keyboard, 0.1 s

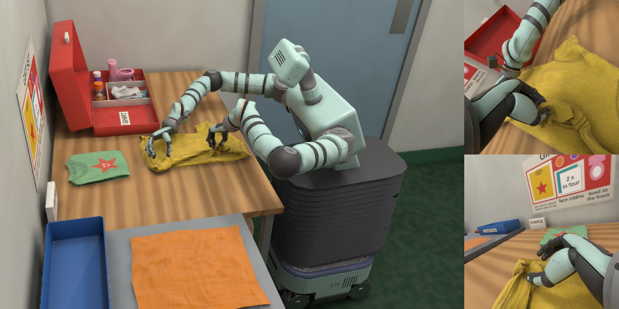R -182 853 1284, 24 49 -84, -93 -12 -34, 36, tips 13 15 104, 18 64 105, 3 64 105. L 10 853 1357, 0 100 0, 90 0 -44, 0, tips 13 -35 102, 17 -48 104, 3 -48 104. Base. Camera 1671, 4 55 84, 100 -7 0

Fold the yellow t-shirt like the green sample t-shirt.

R> a2 r4 w6 i1 z2 L> d2 r5 s4 x1
